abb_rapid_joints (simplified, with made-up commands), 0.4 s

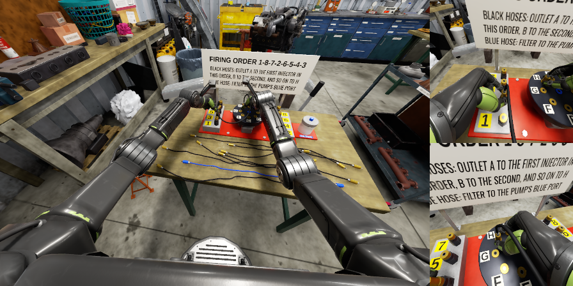R joints 57 0 -17 48 3 -53 65, 767 -119 108, 38 46 -80, 80 -60 3, 3, tips 15 34 124, 18 59 127, 6 45 63, -10 43 56, -22 42 51. L joints 62 7 -42 49 41 -49 51, 727 27 109, 12 -60 -79, -97 -22 2, 3, tips 15 -35 124, 16 -60 126, 7 -45 63, -10 -43 56, -22 -42 51. Torso joints 453. Base. Head 3 49. Camera 102 4 569, 65 4 -76, 6 -100 0
T_ROB_R: MoveAbsJ [57.0,0.4,-17.2,48.2,2.8,-53.1,64.5], v10, fine, tool0;
T_ROB_R: g_MoveTo 3.0;
T_ROB_R: Set_thumb [15.3,34.2,124.4];
T_ROB_R: Set_index [18.2,59.5,127.1];
T_ROB_R: Set_middle [6.3,44.9,63.0];
T_ROB_R: Set_ring [-10.1,43.0,55.6];
T_ROB_R: Set_little [-22.0,41.6,50.5];
T_ROB_L: MoveAbsJ [61.7,7.0,-41.5,49.3,41.2,-49.0,50.8], v10, fine, tool0;
T_ROB_L: g_MoveTo 2.9;
T_ROB_L: Set_thumb [15.4,-34.7,124.1];
T_ROB_L: Set_index [15.8,-60.4,125.7];
T_ROB_L: Set_middle [6.7,-44.9,62.9];
T_ROB_L: Set_ring [-10.1,-43.4,55.7];
T_ROB_L: Set_little [-21.7,-41.5,50.8];
Set_torso [453.4];
Set_base [0.0,0.0,0.0];
Set_head [3.2,49.3];

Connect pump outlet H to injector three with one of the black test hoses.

T_ROB_R: MoveAbsJ [57.1,0.4,-17.2,49.3,2.8,-54.3,64.4], v20, fine, tool0;
T_ROB_R: g_MoveTo 16.0;
T_ROB_R: Set_thumb [15.7,23.7,124.1];
T_ROB_R: Set_index [15.1,66.2,125.2];
T_ROB_R: Set_middle [6.3,43.9,68.0];
T_ROB_R: Set_ring [-10.1,40.8,61.9];
T_ROB_R: Set_little [-22.1,40.4,54.6];
T_ROB_L: MoveAbsJ [61.8,7.4,-41.5,50.4,41.1,-50.0,51.3], v20, fine, tool0;
T_ROB_L: g_MoveTo 12.9;
T_ROB_L: Set_thumb [15.1,-28.3,123.9];
T_ROB_L: Set_index [14.8,-65.9,125.4];
T_ROB_L: Set_middle [6.7,-43.8,67.3];
T_ROB_L: Set_ring [-10.1,-42.1,61.0];
T_ROB_L: Set_little [-21.8,-39.4,55.9];
Set_base [0.1,0.0,0.0];
Set_head [3.0,49.3];
